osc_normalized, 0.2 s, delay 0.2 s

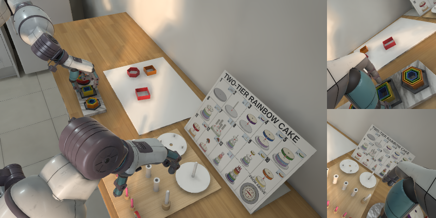R 518 -584 1126, 0 0 -100, 100 0 0, 119, tips 21 -14 152, 30 130 154, 6 130 155. L 589 65 912, 2 -1 -100, -99 14 -2, 33, tips 21 -21 153, 21 -95 155, 9 -54 82. Base. Camera 339 -887 1711, 42 58 -70, 84 -54 6

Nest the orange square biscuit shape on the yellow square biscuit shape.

[0.000, 0.000, 0.000, 0.000, 0.000, 0.000, -1.00, 0.000, 0.000, 0.000, 0.000, 0.000, 0.000, 0.000, 0.000, 0.000, 0.148, 0.011, 0.102, 0.012, 0.001, 0.013, 0.32, -0.001, -0.007, 0.000, 0.000, 0.000, 0.000, -0.006, -0.001, 0.008, 0.000, 0.000, 0.000]
